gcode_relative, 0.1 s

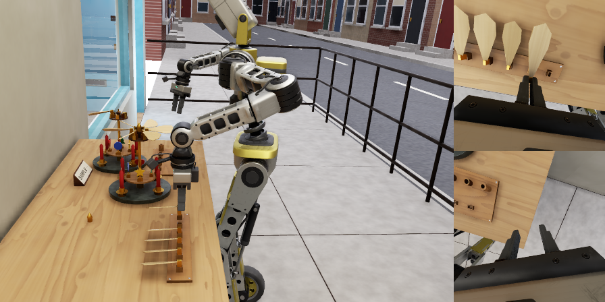R 359 -289 152, 15 14 -98, 69 -73 0, 40. L 143 530 80, 0 0 -100, 23 -97 0, 5. Base. Camera -89 1555 610, 10 -94 -33, -99 -13 5

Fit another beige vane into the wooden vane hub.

T2 G91 G1 X0.2 Y-0.7 Z27.2 A-0.1 B0.2 C-0.6 S0.0
